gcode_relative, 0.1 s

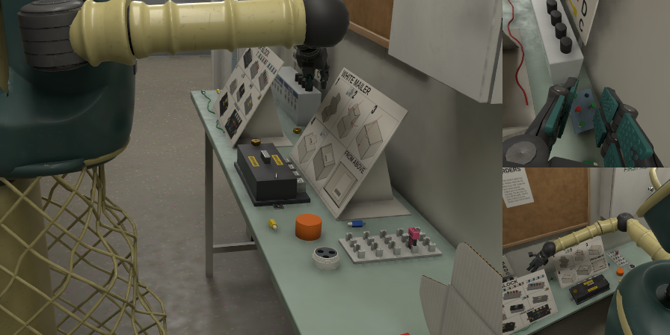R 723 383 1046, 31 60 -74, 89 -45 1, 33. Camera 317 -1484 1532, 10 92 -38, 99 -10 2

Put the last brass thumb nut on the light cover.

G91 G1 X-3.8 Y8.2 Z-5.5 A-1.8 B-0.2 C5.1 S32.6
